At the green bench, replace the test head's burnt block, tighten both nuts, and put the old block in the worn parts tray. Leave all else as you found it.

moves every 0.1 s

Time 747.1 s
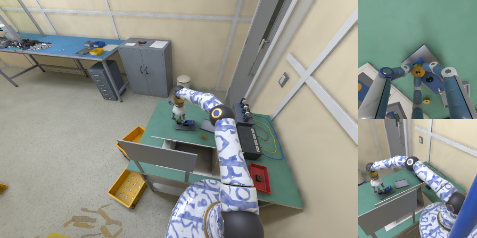C549 R502675398501600500598499517023t500482647i518510646m483510646e544593332 E511549

R500500500500557500500
R500500500500553500500e496497499
R500500499500533500500
R500500499500512500500
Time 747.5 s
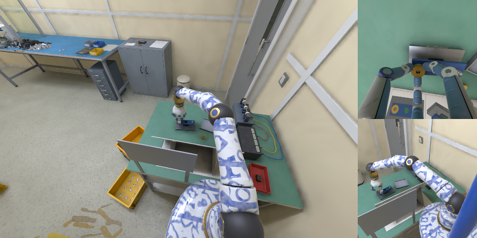C549 R501675398500600499586500449023t500482647i518510646m483511646e542591331 E511549

hold
hold
R501499499500497500500t500510496i487493494m512492494
R501499500500492500500t500504498i495498498m504497498
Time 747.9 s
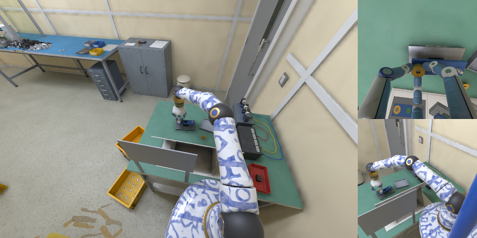C549 R501675398500600500586500449023t500482647i518510646m483510646e542591331 E511549

R501499500500482500500t500499500i501500500m500501500
R501500500500471500500i502500500m499501500
R501500500500458500500t500499500i502500500m499501500
R501500500500449500500t500498500i502501500m499502500
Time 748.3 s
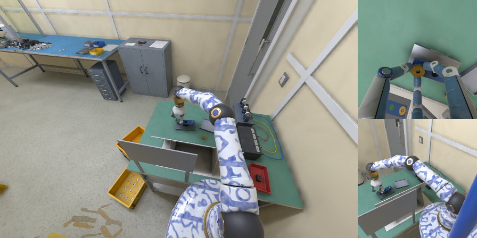C549 R501675398500600500599500489028t500479647i520511647m481511647e543591331 E511549

R500500500500445500500t500494499i505503500m496503500e506507502
R500500500500444500500t500493499i503502500m495503500
R500500500500443500500t500495499m497501500
R499499500500443500500e505507501
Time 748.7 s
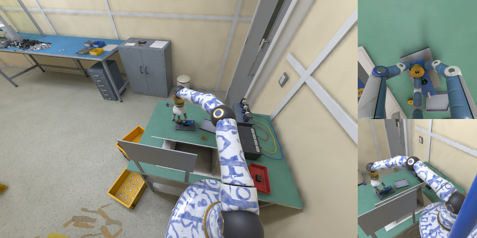C549 R502675398501600500575499566038t500473647i523513647m477514647e545594332 E511549

R499499499500444500500
R500500500500444500500t500501500
R500500500500444500500e504506501
R500500500500444500500
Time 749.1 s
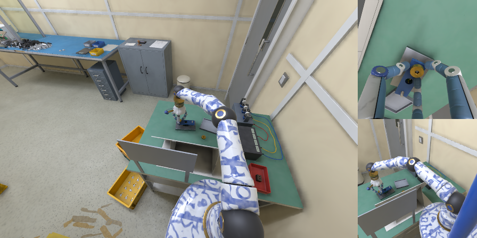C549 R502674398500600501501499600038t500473646i523513647m477514647e547597333 E511549

R501500500500443500500
R500499500500443500500e503506501
R500500500500444500500
R500500500500444500500
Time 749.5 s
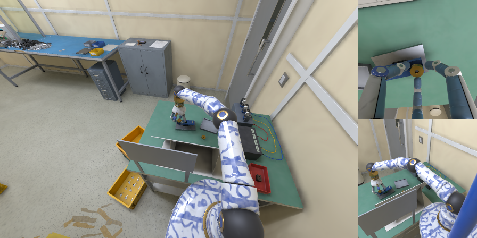C549 R503674399499600501426499567038t500473646i523513647m477514647e549599333 E511549

R500500500500444500500e502506501
R500500499500444500500
R500500500500443500500e503506500
R500500500501443500500
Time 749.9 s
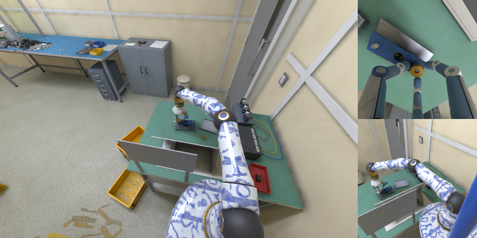C549 R502675399499600500401499489038t500473646i523513647m477514647e550601333 E511549

R500500500501444500500
R500500499500444499500e501506501
R500500499500443499500
R500500500500443500500
